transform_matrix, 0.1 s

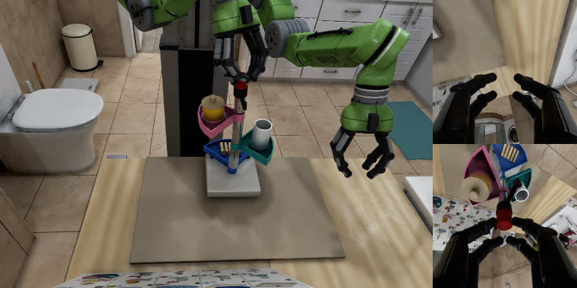R 437 96 1177, 39 25 -89, -43 90 6, 22, tips 18 -20 146, 18 19 146, -18 9 143, -18 -10 143. L 582 340 1048, 33 9 -94, 21 96 17, 29, tips 18 23 147, 18 -22 146, -18 -22 147, -18 23 147. Base. Camera 985 -21 1497, -72 9 -68, 6 100 7
right matrix: -0.815 -0.431 0.387 0.437 -0.360 0.900 0.245 0.096 -0.454 0.060 -0.889 1.177; gripper: 0.022; thumb: 0.018 -0.020 0.146; index: 0.018 0.019 0.146; middle: -0.018 0.009 0.143; ring: -0.018 -0.010 0.143
left matrix: -0.921 0.212 0.326 0.582 0.253 0.963 0.090 0.340 -0.295 0.166 -0.941 1.048; gripper: 0.029; thumb: 0.018 0.023 0.147; index: 0.018 -0.022 0.146; middle: -0.018 -0.022 0.147; ring: -0.018 0.023 0.147
base: 0.000 0.000 0.000

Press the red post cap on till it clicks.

right matrix: -0.815 -0.431 0.388 0.437 -0.360 0.900 0.245 0.096 -0.454 0.060 -0.889 1.180; gripper: 0.007; thumb: 0.018 -0.005 0.140; index: 0.018 -0.003 0.138; middle: -0.018 -0.003 0.137; ring: -0.018 0.002 0.138
left matrix: -0.921 0.212 0.326 0.582 0.253 0.963 0.090 0.340 -0.295 0.165 -0.941 1.048
